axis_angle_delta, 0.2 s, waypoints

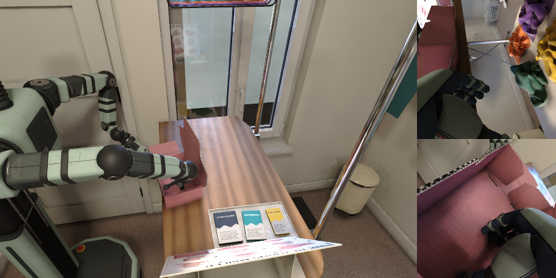R 539 -6 876, 1 -4 -100, -17 99 -4, 57, tips 12 5 104, 18 74 106, 3 74 105, -10 75 102. L 410 275 822, 67 14 -73, -38 91 -18, 70, tips 13 2 105, 17 -81 106, 4 -80 105, -10 -81 102. Base. Camera 512 -703 1661, 16 78 -60, 98 -19 1

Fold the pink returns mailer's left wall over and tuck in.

right position: 0.0 -0.1 -1.0; rotation: -0.96 -0.01 -0.29 1.7; gripper: 5.9; thumb: 0.0 0.0 0.0; index: -0.2 0.2 0.0; middle: 0.0 0.4 0.1; ring: 0.0 0.0 0.0
left position: 0.7 1.2 5.8; rotation: -0.51 0.85 0.14 0.9; gripper: 7.0; thumb: 0.0 0.0 0.0; index: 0.0 0.0 0.0; middle: 0.0 0.0 0.0; ring: 0.0 0.0 0.0
base: 0.0 0.0 0.0
